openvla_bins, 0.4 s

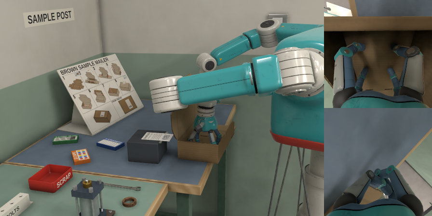R 218 -8 1659, 15 85 50, 93 6 -37, 0, tips 0 24 80, -12 0 94, 0 -1 108, -100 0 105. L 151 143 1320, 0 95 31, -91 13 -38, 76, tips 0 45 123, 44 0 123, 0 -45 123, -45 0 123. Base. Camera 554, -4 -95 -30

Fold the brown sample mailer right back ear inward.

113 129 128 126 110 114 0 128 128 128 128 128 128 128 128 128 129 128 129 128 132 128 131 125 132 153 128 128 128 128 128 128 128 128 128 128 128 128 128 128 128
